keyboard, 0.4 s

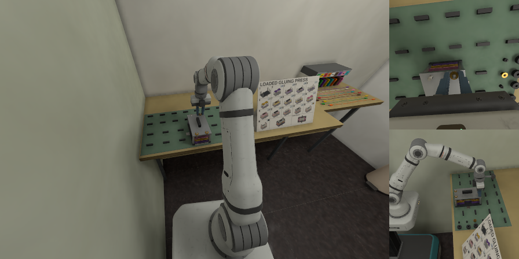R 34 512 645, 0 100 0, 98 0 19, 20. Camera 1456, 0 72 70, 100 0 0

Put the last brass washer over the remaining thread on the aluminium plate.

> d1 r9 s1 z14
